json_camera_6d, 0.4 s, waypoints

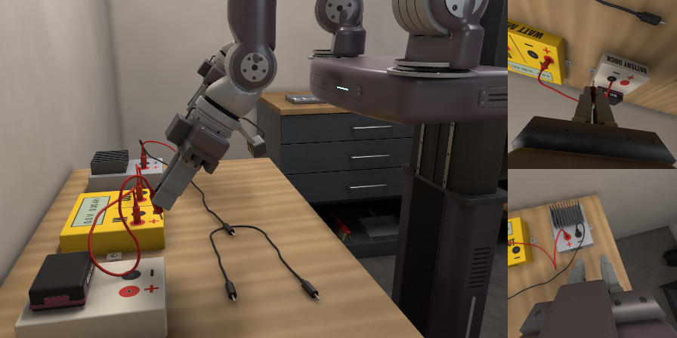R -151 -158 1090, -62 72 31, -7 -44 89, 31. L -130 40 626, -56 81 15, 29 36 -89, 11. Base. Camera 1215, 0 -95 -30
{"right": {"position": [-0.151, -0.158, 1.090], "rotation": [-0.780, -0.534, -0.326, -0.069, -0.444, 0.893], "gripper": 0.031}, "left": {"position": [-0.130, 0.040, 0.626], "rotation": [0.775, 0.454, 0.440, 0.290, 0.363, -0.885], "gripper": 0.011}, "base": [0.000, 0.000, 0.000]}

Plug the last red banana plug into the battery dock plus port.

{"right": {"position": [-0.151, -0.158, 1.090], "rotation": [-0.780, -0.534, -0.326, -0.069, -0.445, 0.893], "gripper": 0.031}, "left": {"position": [-0.145, 0.075, 0.538], "rotation": [0.658, 0.658, 0.366, 0.213, 0.303, -0.929], "gripper": 0.000}, "base": [0.000, 0.000, 0.000]}
